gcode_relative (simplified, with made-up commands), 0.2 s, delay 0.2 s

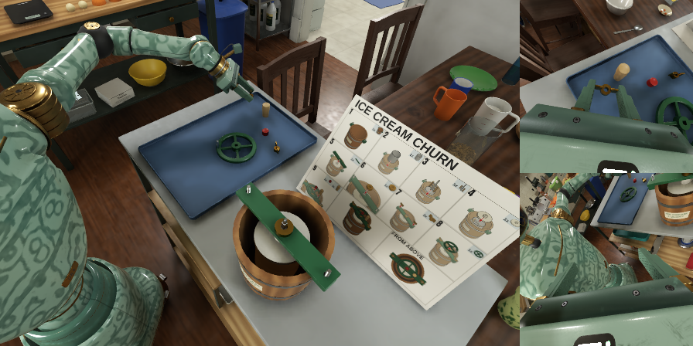R 355 -190 347, -15 82 -55, 93 -7 -37, 110. L 501 636 70, 72 5 -69, 6 -100 0, 39. Base. Camera 607 -191 686, -4 62 -78, 99 11 4

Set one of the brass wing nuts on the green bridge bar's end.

T2 G91 G1 X12.0 Y-36.4 Z26.1 A0.1 B0.1 C-1.1 S0.0
